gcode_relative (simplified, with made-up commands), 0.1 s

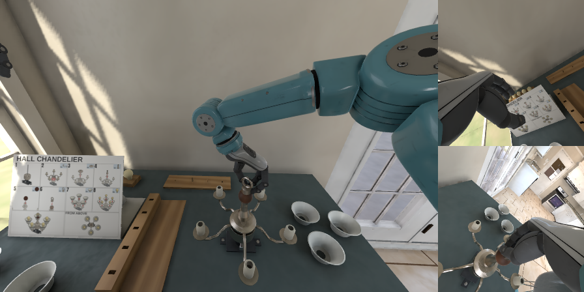R 489 -155 257, 2 5 -100, -31 -95 -5, 1, tips 26 42 121, 21 53 123, 4 62 125. L 542 329 548, 0 0 -100, -100 0 0, 50, tips 15 -14 125, 21 -79 125, 4 -80 126. Base. Head -11 27. Camera 196 -18 547, 87 -17 -46, -19 -98 0

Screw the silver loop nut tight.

T1 G91 G1 X0.0 Y0.0 Z0.0 A0.0 B0.0 C0.0 S1.7
T1 M100 (index) 0.0 2.1 0.0
T1 M100 (middle) -0.1 2.0 0.0
T2 G91 G1 X0.0 Y0.0 Z0.0 A0.0 B0.0 C0.0 S50.4
